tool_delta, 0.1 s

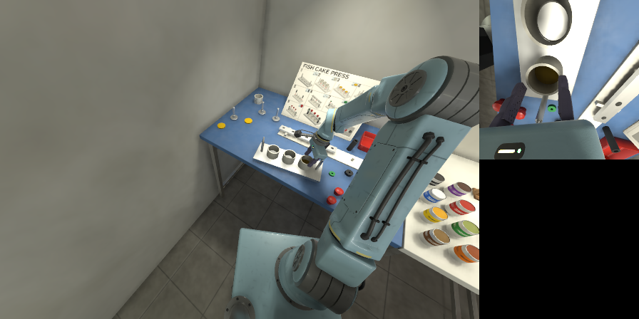R 310 559 466, -20 98 1, 6 0 100, 55. Camera 637, 0 79 61, 100 0 0

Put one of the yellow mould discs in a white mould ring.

R502504496500500500499
